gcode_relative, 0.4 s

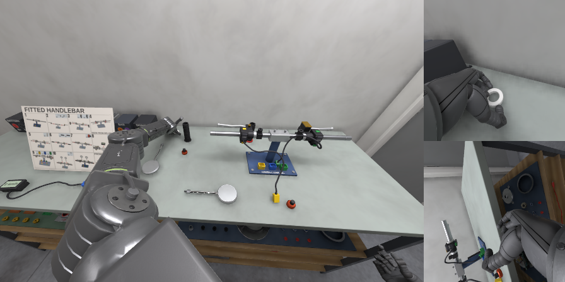R 548 -229 42, 42 82 38, 64 2 -76, 31, tips 12 9 91, 13 69 91, 5 36 62, -8 34 55, -18 32 50. L 500 740 0, 50 0 -87, 0 -100 0, 26, tips 13 -13 91, 13 -66 91, 5 -37 63, -8 -34 56, -18 -33 51. Base. Head 43 40. Camera 114 59 550, 56 53 -64, 69 -73 0

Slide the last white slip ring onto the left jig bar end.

T1 G91 G1 X0.2 Y0.3 Z0.0 A0.0 B0.0 C0.0 S31.4
T2 G91 G1 X0.1 Y0.3 Z-0.3 A0.0 B0.0 C0.0 S19.5
T2 M100 (thumb) 0.5 -1.6 -1.0
T2 M100 (index) 0.4 5.4 0.1
